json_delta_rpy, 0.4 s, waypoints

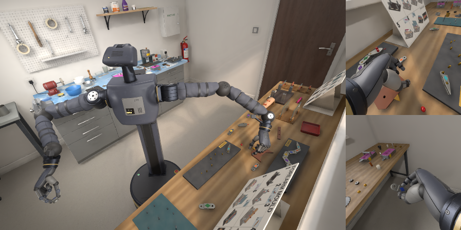R 560 -330 142, 45 51 -73, 75 -66 0, 6, tips 15 33 124, 16 63 125, 6 45 63, -10 42 56, -22 41 51. L 294 682 47, 1 -50 -87, -100 -1 -1, 19, tips 15 -23 124, 15 -71 125, 6 -43 74, -10 -40 66, -21 -39 59. Base. Camera 985 261 824, -83 -3 -56, 2 100 -9

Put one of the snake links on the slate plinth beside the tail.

{"right": {"position": {"x": -0.2, "y": 0.1, "z": 0.4}, "grip": 0.00, "thumb": {"thumb_x": 0.9, "thumb_y": 12.0, "thumb_z": -3.2}, "index": {"index_x": 1.9, "index_y": -11.8, "index_z": -3.8}, "ring": {"ring_x": -0.1, "ring_y": 0.2, "ring_z": -0.3}, "little": {"little_x": 0.4, "little_y": 0.0, "little_z": 0.0}}, "left": {"position": {"x": 53.1, "y": 13.9, "z": 5.8}, "rotation": {"roll": -5.5, "pitch": 0.2, "yaw": 28.1}, "thumb": {"thumb_x": 0.3, "thumb_y": 0.3, "thumb_z": 0.0}, "index": {"index_x": -0.1, "index_y": 0.3, "index_z": -0.1}, "middle": {"middle_x": 0.0, "middle_y": -0.1, "middle_z": 0.3}, "ring": {"ring_x": 0.0, "ring_y": 0.6, "ring_z": -0.6}, "little": {"little_x": 0.1, "little_y": 0.1, "little_z": -0.4}}}
